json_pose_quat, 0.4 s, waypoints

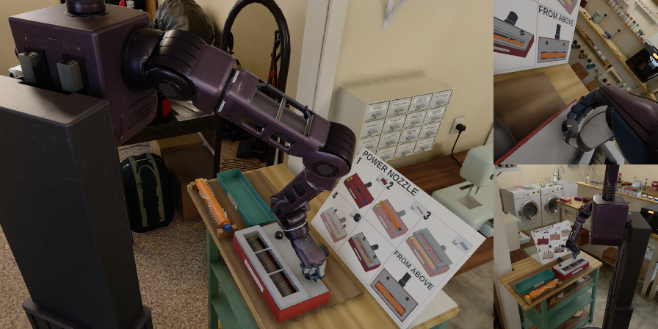R 214 -431 76, 0 0 -100, -42 -91 0, 16, tips 12 24 104, 20 52 106, 5 54 105, -9 36 47, -18 35 43. Base. Camera -481 -496 854, 78 29 -56, 37 -93 4
{"arm": {"position": [0.214, -0.431, 0.076], "rotation": [0.002, -0.976, 0.217, 0.002], "gripper": 0.016, "thumb": [0.012, 0.024, 0.104], "index": [0.020, 0.052, 0.106], "middle": [0.005, 0.054, 0.105], "ring": [-0.009, 0.036, 0.047], "little": [-0.018, 0.035, 0.043]}, "base": [0.000, 0.000, 0.000]}

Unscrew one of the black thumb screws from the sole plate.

{"arm": {"rotation": [0.001, -0.959, 0.285, 0.002], "gripper": 0.022, "thumb": [0.013, 0.020, 0.104], "index": [0.020, 0.057, 0.106], "middle": [0.005, 0.057, 0.105]}}
